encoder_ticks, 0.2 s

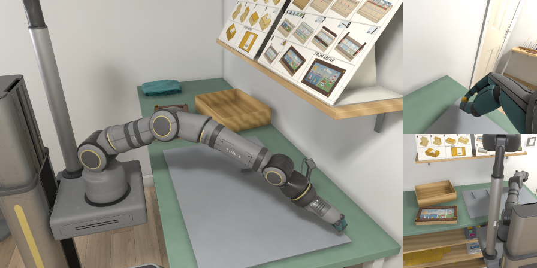R joints 25 58 -19 53 25 22 40, 646 -378 52, 55 15 -82, 26 -97 0, 3, tips 13 28 104, 13 49 106, 5 37 54. Torso joints 437. Base. Camera 183 -889 631, 20 87 -45, 97 -24 -3
2335,2708,1828,2655,2331,2303,2502,3,13,28,104,13,49,106,5,37,54,437,0,0,2048

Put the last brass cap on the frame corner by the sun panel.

2301,2640,1818,2675,2316,2351,2504,0,13,34,102,14,43,103,5,38,54,437,0,0,2048
